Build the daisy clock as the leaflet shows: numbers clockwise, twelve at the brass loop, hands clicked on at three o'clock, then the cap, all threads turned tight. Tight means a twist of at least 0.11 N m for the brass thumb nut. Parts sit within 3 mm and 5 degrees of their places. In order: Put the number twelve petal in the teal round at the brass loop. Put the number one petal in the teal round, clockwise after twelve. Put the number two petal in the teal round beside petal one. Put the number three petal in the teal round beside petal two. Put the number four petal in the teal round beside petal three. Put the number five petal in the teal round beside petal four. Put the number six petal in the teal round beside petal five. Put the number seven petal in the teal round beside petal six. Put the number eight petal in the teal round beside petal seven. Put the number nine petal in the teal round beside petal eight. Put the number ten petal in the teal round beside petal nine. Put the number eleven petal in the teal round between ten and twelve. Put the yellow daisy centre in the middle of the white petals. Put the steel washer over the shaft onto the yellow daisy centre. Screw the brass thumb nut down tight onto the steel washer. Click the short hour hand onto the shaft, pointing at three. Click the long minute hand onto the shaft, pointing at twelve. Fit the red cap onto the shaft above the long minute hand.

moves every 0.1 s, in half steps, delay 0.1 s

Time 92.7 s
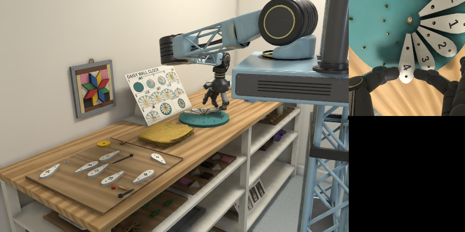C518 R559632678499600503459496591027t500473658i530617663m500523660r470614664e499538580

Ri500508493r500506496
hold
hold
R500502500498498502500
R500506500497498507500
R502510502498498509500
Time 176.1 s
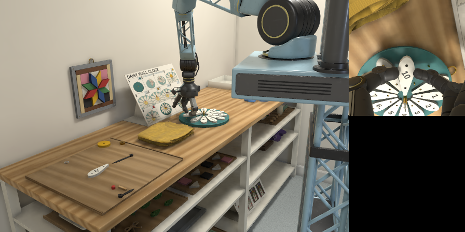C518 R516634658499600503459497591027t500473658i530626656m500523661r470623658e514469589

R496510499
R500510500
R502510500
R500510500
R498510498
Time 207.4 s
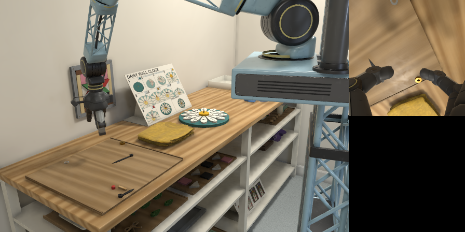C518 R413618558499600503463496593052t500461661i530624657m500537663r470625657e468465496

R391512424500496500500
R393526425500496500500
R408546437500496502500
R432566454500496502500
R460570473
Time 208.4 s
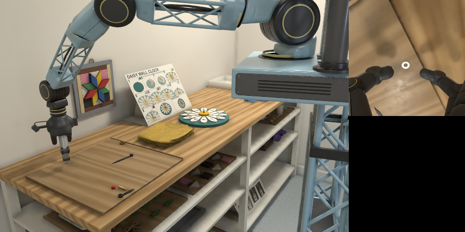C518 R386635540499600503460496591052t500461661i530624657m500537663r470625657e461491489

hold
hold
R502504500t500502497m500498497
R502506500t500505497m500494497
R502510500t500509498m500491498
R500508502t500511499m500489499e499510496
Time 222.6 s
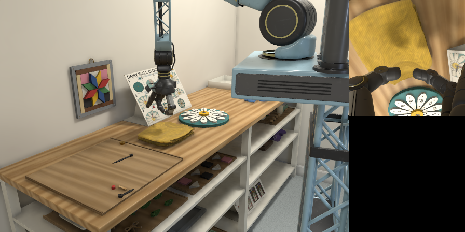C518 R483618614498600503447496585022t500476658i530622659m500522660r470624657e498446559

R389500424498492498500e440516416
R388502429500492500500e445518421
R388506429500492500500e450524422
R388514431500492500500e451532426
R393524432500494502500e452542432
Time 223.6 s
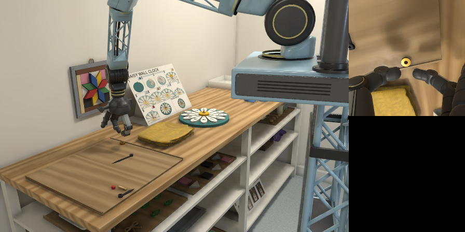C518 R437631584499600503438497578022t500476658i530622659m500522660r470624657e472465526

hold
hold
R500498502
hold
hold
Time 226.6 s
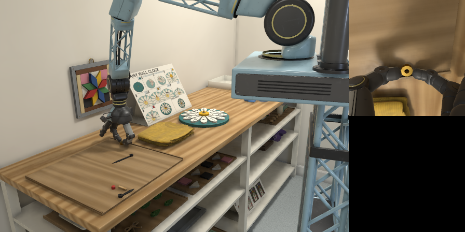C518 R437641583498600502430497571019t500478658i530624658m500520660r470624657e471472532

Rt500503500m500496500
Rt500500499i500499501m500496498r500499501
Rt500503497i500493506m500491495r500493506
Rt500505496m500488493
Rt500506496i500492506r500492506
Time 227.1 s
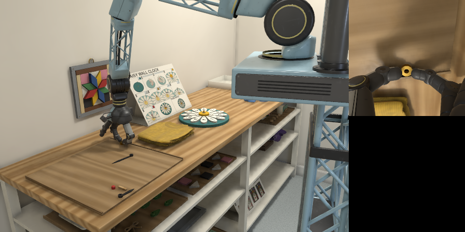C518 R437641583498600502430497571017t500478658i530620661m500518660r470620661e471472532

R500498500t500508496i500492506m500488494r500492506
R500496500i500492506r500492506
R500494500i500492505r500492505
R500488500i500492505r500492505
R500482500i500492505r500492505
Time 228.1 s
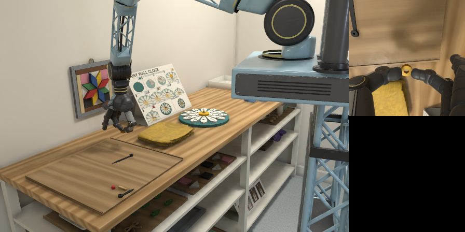C518 R440625586497600503425496566017t500478658i530599675m500518660r470599675e476460531

R591468580500464498500
R599490586498460498500
R601498586498456500500
R601498586500454500500
R602500584500454500500
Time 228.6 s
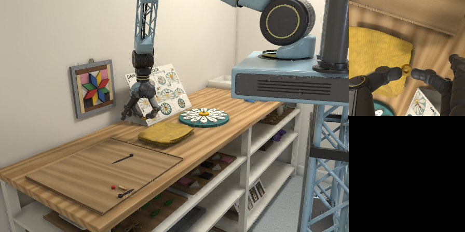C518 R464618606497600501406496535017t500478658i530597676m500518660r470597676e492449553

R600500584500452500500e579496588
R601500586500450500500e582498584
R600498584500450500500
R600498584500452500500
R598500584500454500500
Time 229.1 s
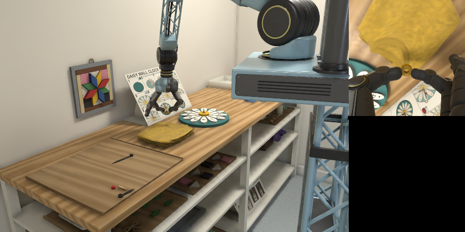C518 R490618628496600500400496491017t500478658i530597676m500518660r470597676e513447576

R599500586500454500500
R600500584500456500500
R600498584500460500500
R600500584500464500500e584518551
R601500586500468500500e580520545
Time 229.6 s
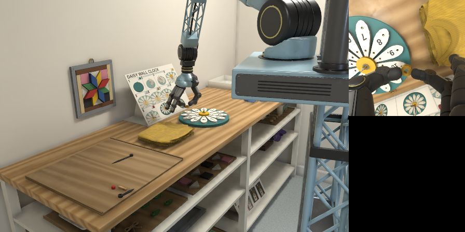C518 R519618652497600498413496451017t500478658i530597676m500518660r470597676e541451596

R595504579502476500500
R586512573502486500500
R564522553500494500500
R534528528500498500500
R510524508
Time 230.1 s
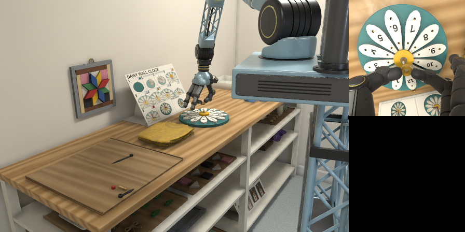C518 R537622667497600497420496440017t500478658i530597676m500518660r470597676e555457604

hold
hold
hold
R500500500
R500502498502498500500
R502506498505498497500
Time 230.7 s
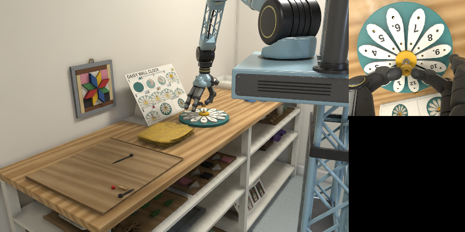C518 R537624668497600498420496440017t500478658i530597676m500518660r470597676e556459605

R501508496505500497500
R500508498504500497500
R500510500
R500510500
R500510500
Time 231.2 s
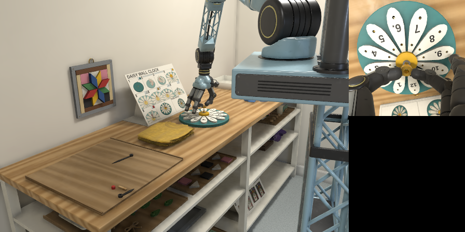C518 R538626667499600501421500439017t500478658i530597676m500518660r470597676e554460605

R500508500
R500510500
R498510500
R500510500
R500508500
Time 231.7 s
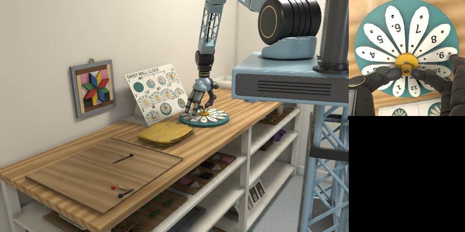C518 R538629667499600501421500439017t500478658i530597676m500518660r470597676e553462606

R500508500
R500510498
R500510498
R500500500
R500498498
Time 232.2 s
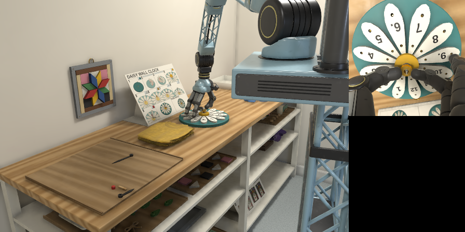C518 R537631668499600501421500439017t500478658i530597676m500518660r470597676e553464606

hold
R502500498
hold
hold
hold
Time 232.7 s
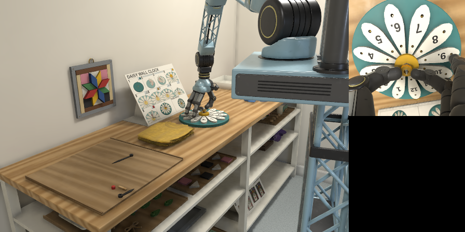C518 R538631667499600501421500439016t500478658i530597676m500518660r470597676e553464606

R499496496509500502500
R499496496515500505500
R499498496513500504500
R502502500
R500506500
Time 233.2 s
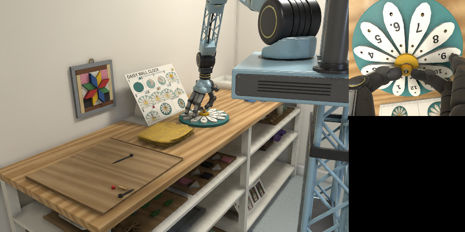C518 R537630667497600508420502439016t500478658i530597676m500518660r470597676e554461605

R500506500t500508495m500489496
R500506500
R500506500
R500508500
R500506498
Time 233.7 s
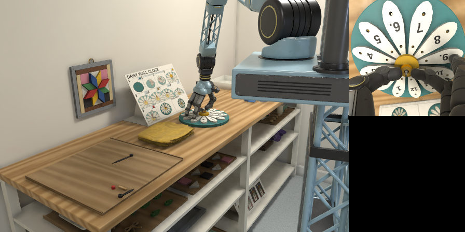C518 R537632667497600508421503439016t500479658i530597676m500518661r470597676e554462606

hold
hold
R500506498500546500500
R498508498500592500500
R496508499500614500500
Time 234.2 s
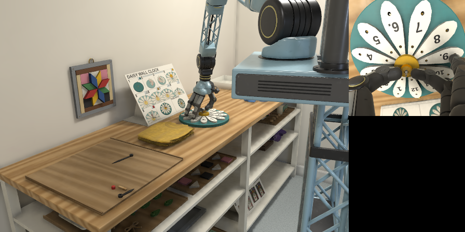C518 R537632667498600508415502448016t500479658i530597676m500518661r470597676e552462605

R498508500500614500500m500488494
R498508500500614498500e402530469
R498508500500612498500e406536468
R498506500500608498500e417540472
R500508500500606500500
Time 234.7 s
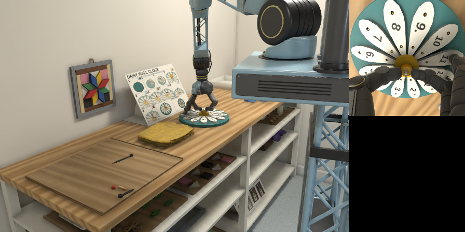C518 R537632667506600506411502545016t500478657i530597676m500518660r470597676e530467598

R500508500500604500500
R500508500500602498500
R500508500500600498500e452546483
R502508500500600498500e451550481
R502508500500600500500e458552486
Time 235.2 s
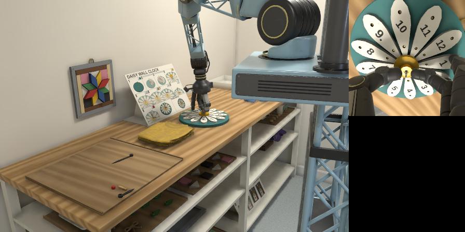C518 R537632668509600499481503598016t500478657i530597676m500518660r470597676e516476593

R502506500500600500500
R502508500500600500500
R502508500500600500500
R502506498500600500500
R502508498500600500500e487528496
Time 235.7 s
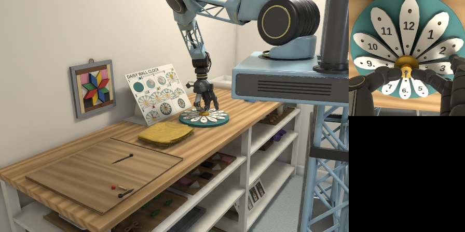C518 R538632668504600493564502576016t500478657i530597676m500518660r470597676e510485591

R502508498498600500500
R502506498498600500500
R502508498498600500500
R501508496500600500500e489518496
R501508496500600498500
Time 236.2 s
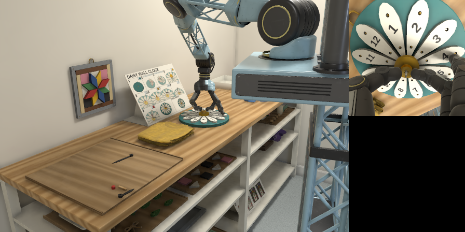C518 R538632668497600492600503498016t500478657i530597676m500518660r470597676e508489590

R501508496498600500500
R501508496498600500500
R499508496500598500500e484512489
R499508496500596500500e481510485
R499508496500594500500e483508487
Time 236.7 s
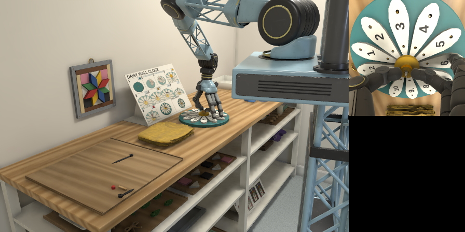C518 R538632668492600497562503422016t500478657i530597676m500518660r470597676e505490588

R499508496498592500500e485508489
R499508496498566500500e488508490
R499508496500532500500
hold
hold
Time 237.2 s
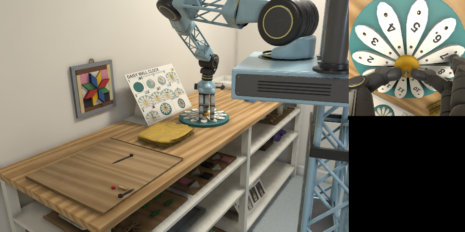C518 R538632667492600503503503400016t500478657i530597676m500518660r470597676e501491585

R500500500
hold
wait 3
R500502498t500504498m500494497
R500506498t500499500m500499500
R500508498m500501500
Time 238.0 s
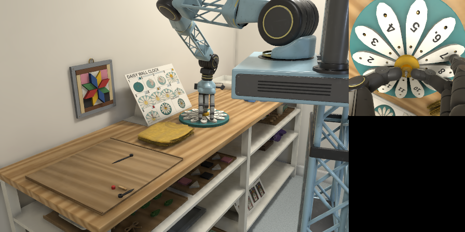C518 R538632667492600503503503400016t500478658i530597676m500518660r470597676e501491585

Rt500499500
Rt500499500m500502501
Rt500498500m500503501
R500504498t500496500m500505500
Rt500496500m500504500
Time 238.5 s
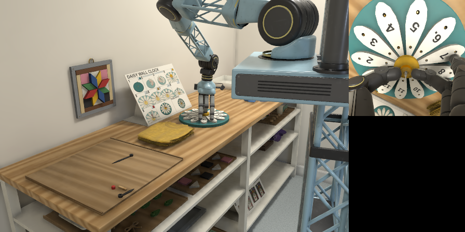C518 R538633667492600502503502400019t500477657i530597676m500519660r470597676e501492585

Rt500498500m500502500
hold
Rt500501500
hold
R498500500499476496500
R498496500495432485500e486518491
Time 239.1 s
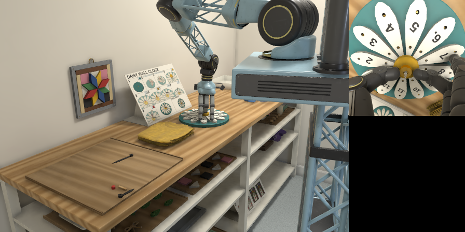C518 R538633667492600501504502400025t500474657i530597676m500522660r470597676e501492585

R498494502495400483500e500494498
R498496500498392488500i500510494r500510494e540446525
R504498501501394496500i500516490r500516490e576410544
R503496504500398500500i500520487r500520487e596408550
R498496502500400500500i500516489r500516489e584430540
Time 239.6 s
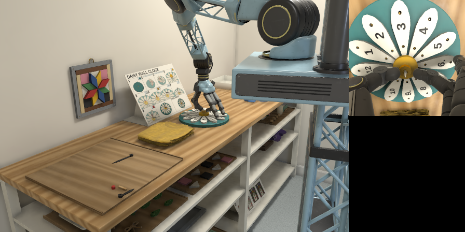C518 R539633667504600498579496439025t500475657i530608670m500522660r470608670e508484589

R496496501500400500500i500512491r500512491
R498500498500400500500i500508494r500508494
R500498500500400502500i500505496r500505496
R502500502500400502500
R500498502500398500500i500501499r500501499
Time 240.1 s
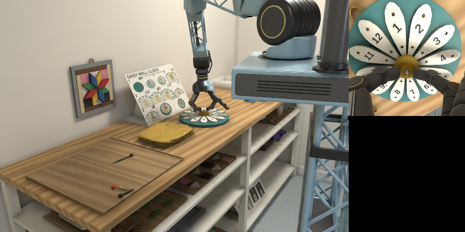C518 R538632667504600501597496525025t500475657i530624658m500522660r470624658e524471596

R500500498500394500500
R498498498500390500500
R502498502500388500500r500502498
R500500502500388500500
R500500500498388500500
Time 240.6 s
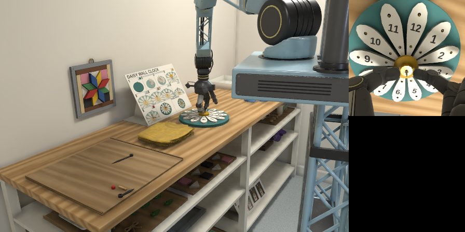C518 R538632668502600504533495594025t500475657i530624657m500522660r470623659e538466602

R500498500498386500500
R502498500500386500500
R500500500500388502500
R500500498498388502500
R502500500498386500500
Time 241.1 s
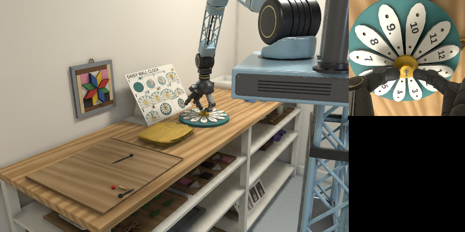C518 R537632668498600503436496577025t500475657i530625657m500522660r470623659e555464607

R502500500500386500500
R500500500500388500500
R500500500500390500500
R502500500500392500500
R500500498498392500500
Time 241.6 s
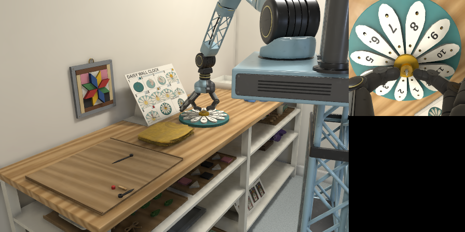C518 R537632668497600500401497486025t500475657i530625657m500522660r470623659e572467611

R500500498500406500500
R500500500500444500500
hold
hold
hold
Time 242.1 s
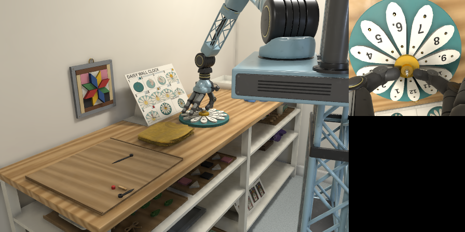C518 R537632667498600498423497437025t500475657i530625657m500522660r470623659e581470613

R500502498t500502500m500497500r500502498
R498502498500500502500t500505500m500495500
R498502498m500495500
Rm500495500
Rt500499500m500499499
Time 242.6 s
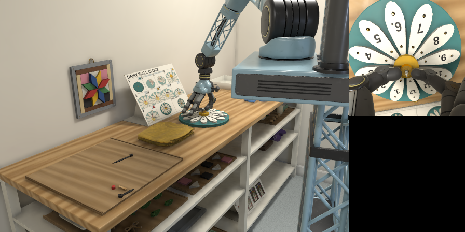C518 R537632667497600498423496437018t500478658i530625657m500519660r470622660e582471613

R500502498500508500500t500502499i500497502m500495497r500501499
R500502500498544500500t500505497i500493506m500490494r500497502
R500500500498582500500t500507496i500493506m500488494r500493505
R500500500500604500500i500492506r500492506
R500500500500610500500t500508496i500492506m500487494r500495504
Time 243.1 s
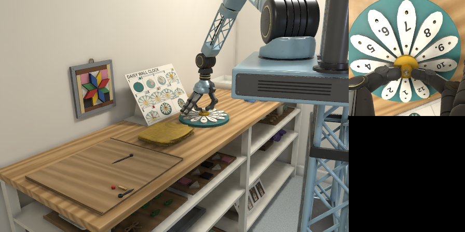C518 R537633667496600498404495471017t500477658i530619662m500518660r470613666e578469612

R500500500500612500500i500492506r500498501
R500500500500610500500i500492505
R500500500500610498500i500492505r500499500
R500500500498610498500i500492505r500495503
R500500500500612500500i500492505r500493504
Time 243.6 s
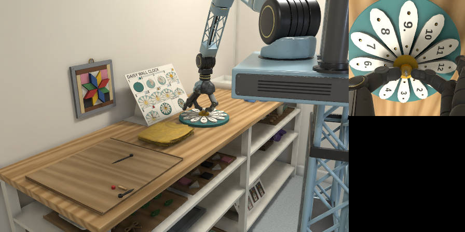C518 R537633668497600502424496565017t500477658i530607670m500518660r470608670e563465609

R500500498500612500500i500492504r500493504
R500502498500610498500
R500502498500610498500r500496502
R500502498500610500500i500496501r500496502
R500502498500610500500
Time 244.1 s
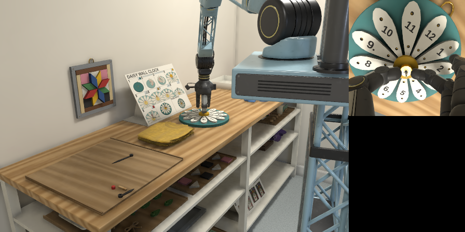C518 R538633668500600504514496599017t500477658i530597675m500518660r470600674e545465604

R500502498498610500500
R500502498498610498500r500498501
R500502498500608498500
R500502498500606498500
R498502498500604500500
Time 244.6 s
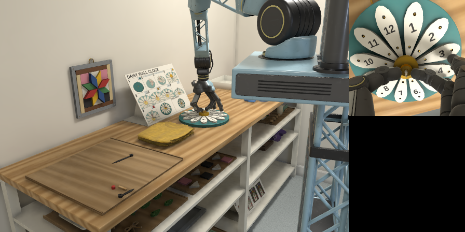C518 R538632668503600501594497534017t500477658i530594676m500518660r470597676e526470598

R500502498500602500500
R498502498500602498500
R498502498498600498500
R498502498498600500500
R500502498500598500500e464532485
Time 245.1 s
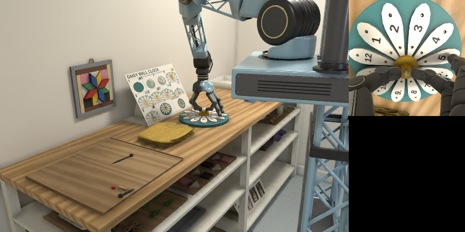C518 R538632667503600498588496453017t500478658i530594676m500518660r470597676e517476594

R500502498500588498500
R500502498500554498500
hold
hold
R500502500m500488495r500499500
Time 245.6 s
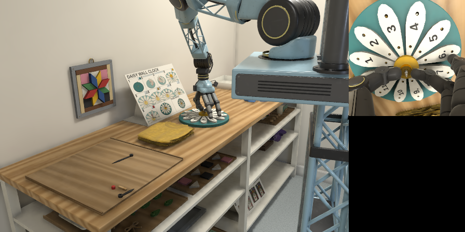C518 R538632667502600497554496416017t500478658i530594676m500518660r470597676e511481591

Rt500504498m500494498
Rt500499500m500499500r500501500
Rm500501500r500501500
hold
Rt500498500m500502500
Rt500497500i500502499m500503500r500501499
Rm500504500
Rt500499500i500513493r500513492
